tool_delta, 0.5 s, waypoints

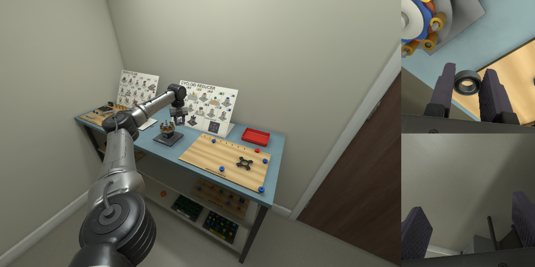R 261 288 -490, 0 100 0, 10 0 -99, 94. L -118 445 751, 1 100 0, 98 0 22, 30. Base. Head 84 35. Camera 580, 0 57 82, 100 0 0

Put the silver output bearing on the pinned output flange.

L550426498500501485495 B500500500
